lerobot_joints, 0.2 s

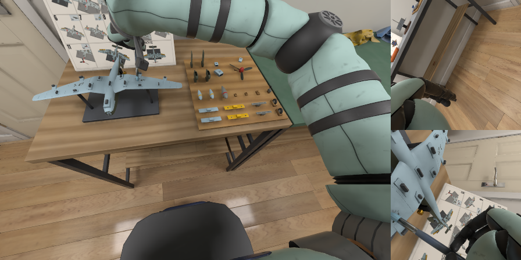R joints 110 33 -67 90 77 -84 33, 618 70 999, 57 -27 -77, 43 90 0, 0, tips 15 29 91, 16 45 92, 6 37 56. L joints -67 56 56 142 77 -105 122, 147 556 813, -22 -1 -98, -15 -99 4, 81, tips 13 10 103, 18 -89 104, 3 -90 105. Torso joints 136. Base. Camera 210 -13 1224, 48 -13 -87, -18 -98 5
{"right_j1.pos": 110.3, "right_j2.pos": 32.8, "right_j3.pos": -66.7, "right_j4.pos": 90.1, "right_j5.pos": 77.3, "right_j6.pos": -83.5, "right_j7.pos": 32.6, "right_grip.pos": 0, "right_thumb_x.pos": 14.7, "right_thumb_y.pos": 28.9, "right_thumb_z.pos": 90.6, "right_index_x.pos": 16.1, "right_index_y.pos": 44.7, "right_index_z.pos": 92.3, "right_middle_x.pos": 5.6, "right_middle_y.pos": 37.4, "right_middle_z.pos": 55.8, "left_j1.pos": -66.6, "left_j2.pos": 55.9, "left_j3.pos": 55.9, "left_j4.pos": 142.2, "left_j5.pos": 77.3, "left_j6.pos": -104.9, "left_j7.pos": 122.3, "left_grip.pos": 100, "left_thumb_x.pos": 12.7, "left_thumb_y.pos": 10.3, "left_thumb_z.pos": 103.3, "left_index_x.pos": 17.8, "left_index_y.pos": -89.1, "left_index_z.pos": 104.3, "left_middle_x.pos": 3.4, "left_middle_y.pos": -89.5, "left_middle_z.pos": 105.2, "t1.pos": 135.6, "forward.pos": 0.0, "left.pos": 0.0, "turn_left.pos": 0.0}

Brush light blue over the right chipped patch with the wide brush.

{"right_j1.pos": 109.6, "right_j2.pos": 34.5, "right_j3.pos": -66.5, "right_j4.pos": 91.7, "right_j5.pos": 77.4, "right_j6.pos": -83.4, "right_j7.pos": 32.4, "right_grip.pos": 0, "right_thumb_x.pos": 14.8, "right_thumb_y.pos": 31.9, "right_thumb_z.pos": 89.4, "right_index_x.pos": 16.6, "right_index_y.pos": 41.6, "right_index_z.pos": 90.4, "right_middle_x.pos": 5.6, "right_middle_y.pos": 37.3, "right_middle_z.pos": 55.9, "left_j1.pos": -66.6, "left_j2.pos": 55.9, "left_j3.pos": 55.9, "left_j4.pos": 142.2, "left_j5.pos": 77.3, "left_j6.pos": -104.9, "left_j7.pos": 122.3, "left_grip.pos": 100, "left_thumb_x.pos": 12.7, "left_thumb_y.pos": 10.3, "left_thumb_z.pos": 103.3, "left_index_x.pos": 17.8, "left_index_y.pos": -89.1, "left_index_z.pos": 104.3, "left_middle_x.pos": 3.4, "left_middle_y.pos": -89.5, "left_middle_z.pos": 105.2, "t1.pos": 135.6, "forward.pos": -0.1, "left.pos": 0.0, "turn_left.pos": 0.0}
